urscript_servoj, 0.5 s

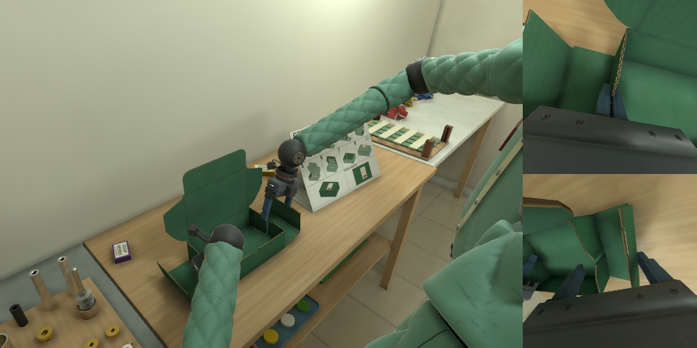R joints 66 54 -99 109 71 -53 70, 656 -212 76, 6 29 -96, -19 -94 -29, 93. L joints 30 32 -62 104 16 -69 52, 724 67 24, 53 -11 -84, -20 -98 0, 2. Torso joints 874. Base. Camera 212 550 770, 47 -71 -53, -83 -56 2
servoj([1.1434, 0.9388, -1.7225, 1.9078, 1.2430, -0.9166, 1.2217]) # right
rq_move(39) # right
servoj([0.5299, 0.5650, -1.0796, 1.8190, 0.2826, -1.2014, 0.9036]) # left
rq_move(249) # left
set_torso([0.874])
set_base([0.000, 0.000, 0.0000])

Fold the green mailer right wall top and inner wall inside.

servoj([1.1019, 0.9247, -1.7307, 1.8549, 1.2661, -0.8148, 1.1672]) # right
servoj([0.5281, 0.5617, -1.0806, 1.8138, 0.2765, -1.2002, 0.9078]) # left
rq_move(255) # left
set_torso([0.873])
set_base([0.000, 0.000, -0.0008])
